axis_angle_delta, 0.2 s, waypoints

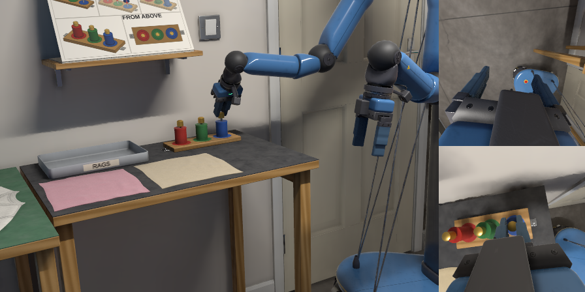R 631 -259 104, 16 -55 -82, -96 -28 0, 21. L 394 390 113, 17 0 -99, 0 -100 0, 94. Base. Camera 1010 1593 474, -19 -95 -25, -98 21 -5

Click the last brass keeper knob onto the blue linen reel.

right position: 0.0 0.0 -1.6; gripper: 0.1
left position: 0.0 0.0 0.0
base: 0.0 0.0 0.0
